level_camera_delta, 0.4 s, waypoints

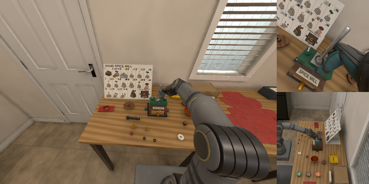R 148 447 482, -29 96 -2, 6 4 100, 38, tips 13 5 105, 12 73 106, 6 37 57. Base. Camera 571, 0 63 78, 100 0 0

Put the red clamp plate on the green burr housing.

R511484491502497504501t500499500i500501500m500499504 B500500500
